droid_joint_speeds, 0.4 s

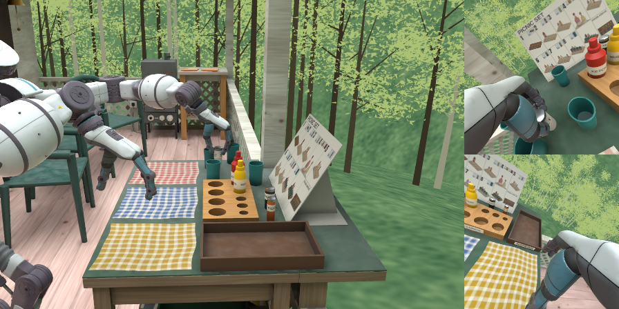R joints 122 48 -68 125 63 -97 70, 683 -119 198, 0 0 -100, 100 0 0, 119, tips 21 -14 152, 30 130 154, 6 130 155. L joints 131 82 -92 107 65 -68 48, 733 544 106, -1 1 -100, -95 -32 0, 24, tips 22 -35 153, 33 -79 155, 9 -80 155. Torso joints 285. Base. Camera 1215 -1056 633, -24 92 -31, 97 26 1

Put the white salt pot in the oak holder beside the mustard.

[0.01, 0.00, -0.01, 0.00, 0.01, 0.00, 0.00, 0.00, 0.000, 0.000, 0.000, 0.000, 0.000, 0.000, 0.000, 0.000, 0.000, 0.26, -0.10, 0.02, 0.01, 0.12, -0.27, 0.00, 0.92, 0.001, -0.004, -0.001, 0.000, 0.003, -0.003, 0.000, 0.003, -0.001, -0.003, 0.000, 0.000, 0.000]
